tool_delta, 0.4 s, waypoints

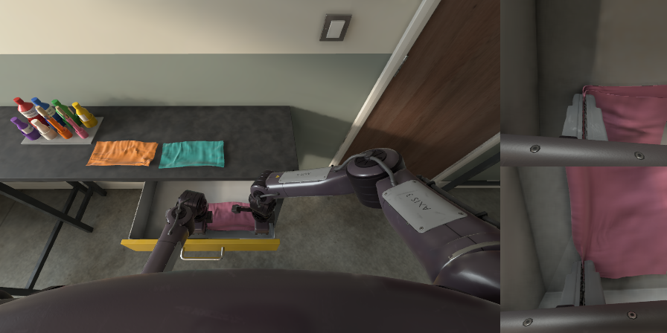R 39 833 254, 0 100 -6, 0 6 100, 2. L -176 833 254, 0 100 -6, 0 6 100, 2. Base. Head 0 57. Camera 1569, 0 84 54, 100 0 0

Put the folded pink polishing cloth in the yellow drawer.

R500500500500500500512 L499500500500500500512 B500500500 E500500
